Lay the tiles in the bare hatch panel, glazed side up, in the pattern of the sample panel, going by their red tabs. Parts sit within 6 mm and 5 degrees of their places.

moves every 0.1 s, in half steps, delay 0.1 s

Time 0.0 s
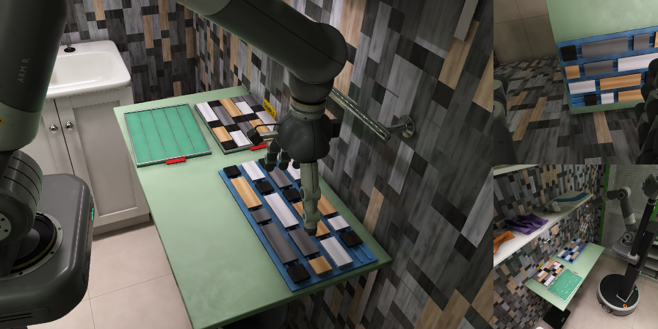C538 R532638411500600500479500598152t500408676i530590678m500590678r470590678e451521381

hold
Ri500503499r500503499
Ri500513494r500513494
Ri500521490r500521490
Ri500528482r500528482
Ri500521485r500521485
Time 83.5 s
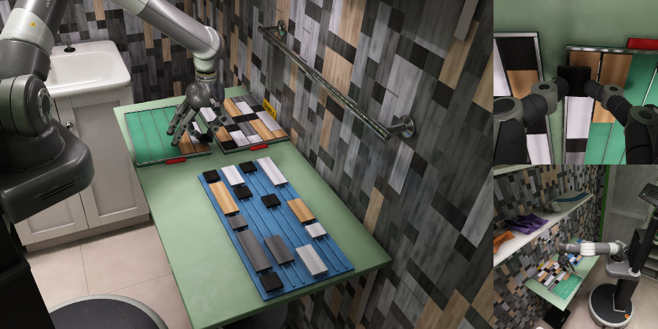C538 R475687534494600498407494465017t500479676i530598675m500520678r470598675e395567522

R427504565499502503500
R435506558
R447506550
R461506535501500502500
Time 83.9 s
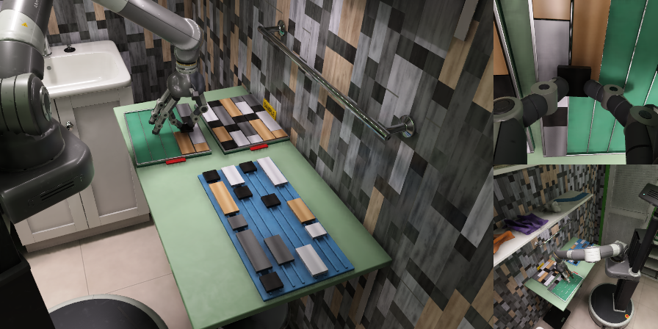C538 R459688549493600497406493466017t500479676i530598675m500520678r470598675e383569523

R476504523
R491502510501500502500
hold
hold
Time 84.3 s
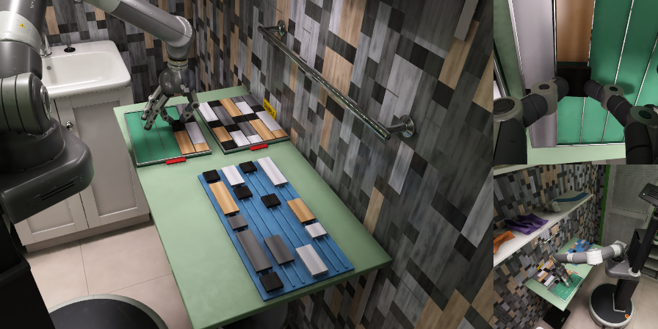C538 R453689554492600497406492466017t500479676i530598675m500520678r470598675e380571523

hold
R499510503
R499518504501502502500
R501518502
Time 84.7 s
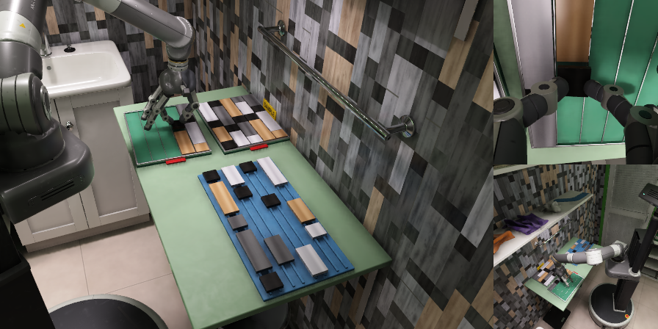C538 R453690554492600497406491466017t500479676i530598675m500520678r470598675e380571523

R503514497
R503508497
R504502499501498497500
R501502497503498490500
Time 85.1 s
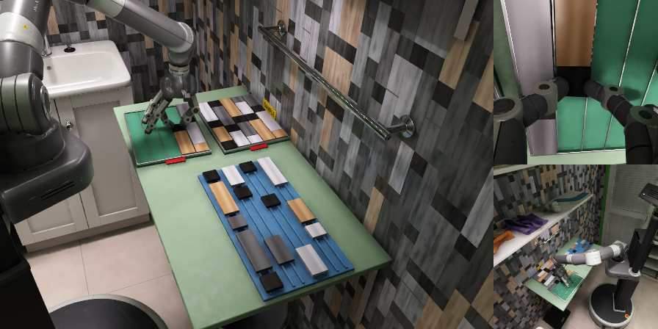C538 R453693554491600497406491467017t500480676i530598675m500520678r470598675e381573524

R497504497506500485500t500511496i500501499m500482493r500500499
R495504498504502488500t500507497i500507496m500487495r500507496
Rt500501499i500514491m500496498r500515491
Rt500496500i500523484m500502500r500519488
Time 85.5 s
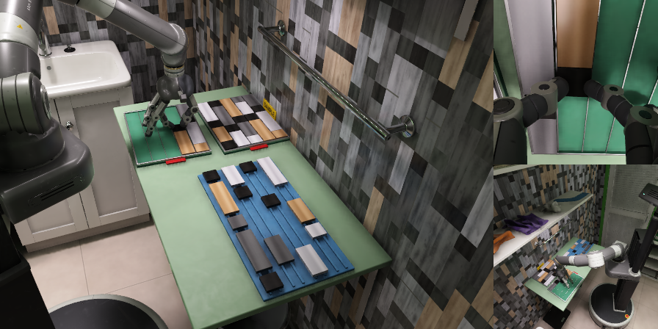C538 R453693554499600500406499467017t500479676i530599675m500520678r470599675e375573523

Rt500495500i500520486m500503500r500516489
Rt500494500i500514489m500504500r500513490
Rr500509492
Rt500495501m500501500r500506495
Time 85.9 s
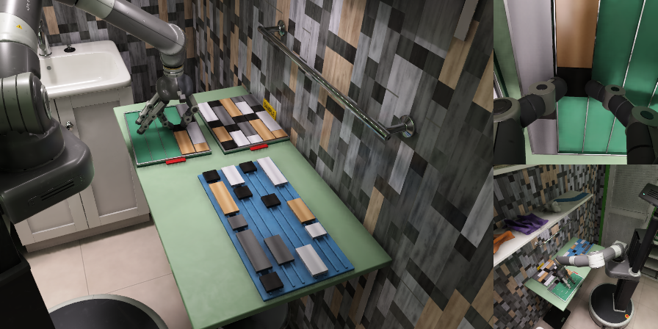C538 R453694554499600500406500467021t500477675i530622659m500522678r470619662e375573523

R502492499
R503484497t500495502
R509478489
R517474477500498500500t500501500
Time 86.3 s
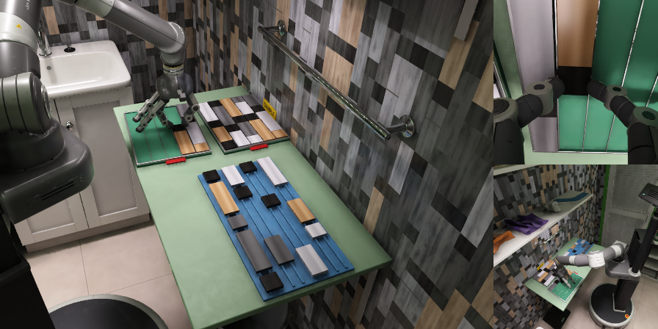C538 R453692554499600500406500467026t500474676i530624657m500523678r470625657e375572522

R531476460
R541484446500498500500
R549492434
R557498427500498500500
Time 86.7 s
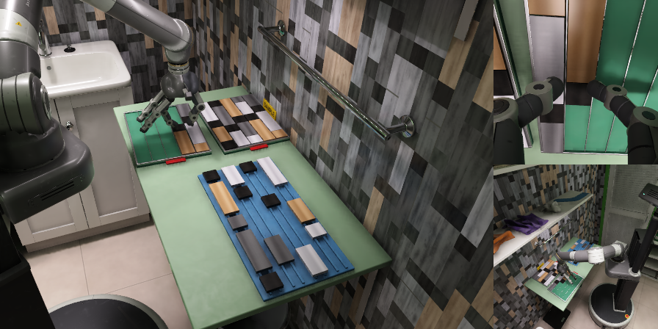C538 R459687545500600501406500465026t500474676i530624657m500523678r470625657e379567521

R561500424
R560500422
R557500421500498500500
R558500423
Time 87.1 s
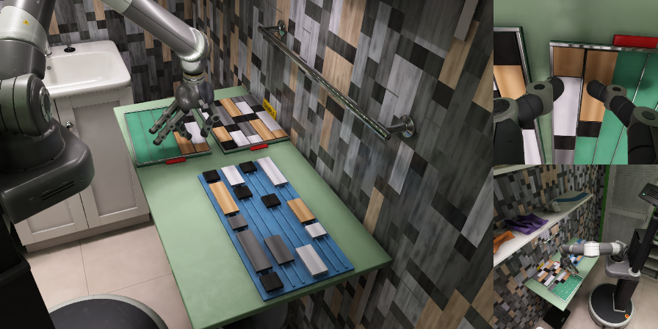C538 R472687529499600501407500464026t500474676i530624657m500523678r470625657e391563520

R558500423499498498500
R558500423497498499500
R558500423498498501500
R557500425500498500500
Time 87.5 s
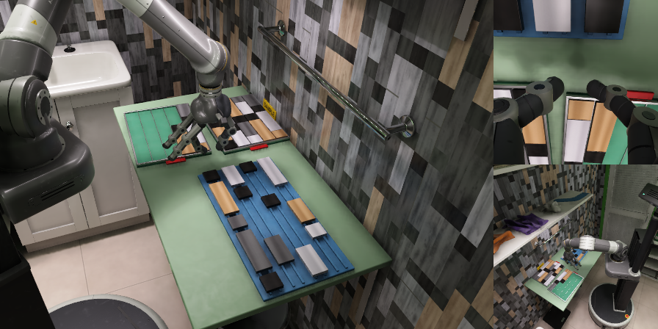C538 R485687511500600500407500463026t500474676i530624657m500523678r470625657e405561518

R551498434
R542498443499498498500
R531500460
R519500476e519508500
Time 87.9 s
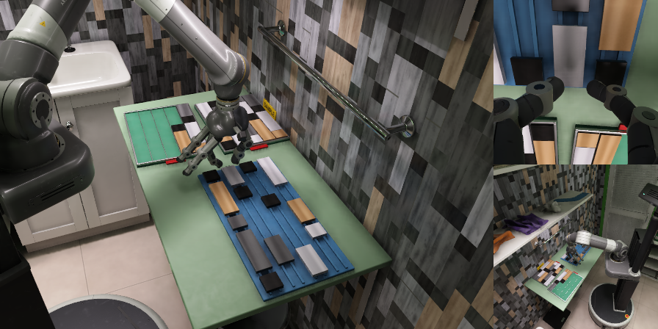C538 R496687496500600501408500461026t500474676i530624657m500523678r470625657e419560515

R509500489
hold
hold
hold
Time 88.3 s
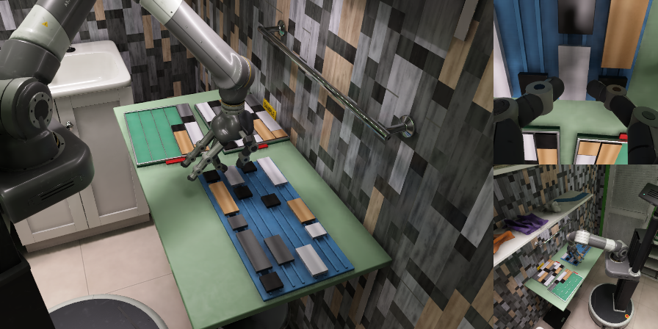C538 R499687493500600500408500461026t500474676i530624657m500523678r470625657e421561514

R500514500
R500526500
R500524500500498500500
R500516500t500504500m500496500
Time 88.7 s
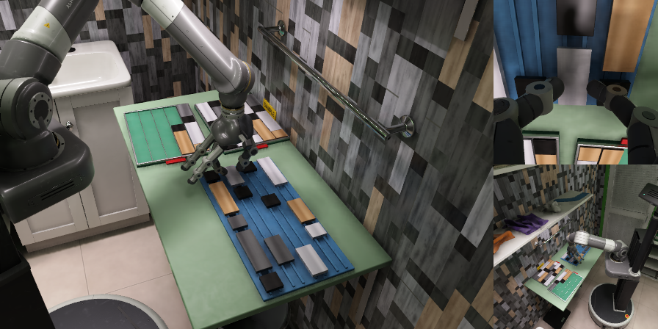C538 R499691493500600500408500461026t500474676i530624657m500523678r470625657e422563515

R500510500500500500500t500505500m500495500
Rt500505500m500495500
Rt500505500m500495500
R497502499t500505500m500495500
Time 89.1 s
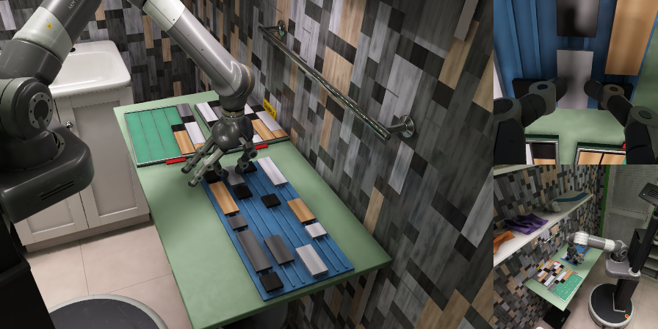C538 R499692493500600500408500460018t500478676i530624657m500520678r470625657e423564516

Rt500502500m500499500
Rt500504498i500499501m500493497r500499501
Rt500509496i500495505m500487494r500495504
Rt500512495i500493506m500481492r500491508
Ri500492506
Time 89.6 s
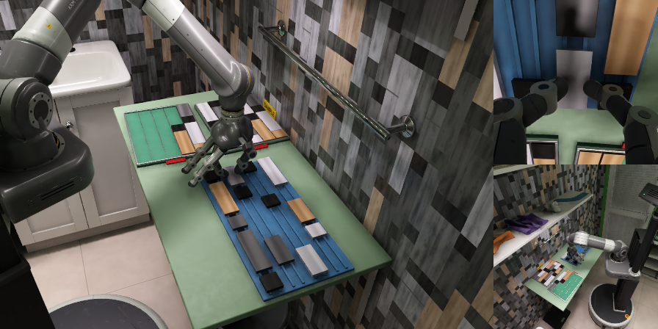C538 R499692493500600500408500460017t500479676i530623659m500519678r470622659e423564516

R500500500i500492506r500492506
R500498500i500492506r500492506
R500490500i500492505r500492506
R498484501i500492505r500492505
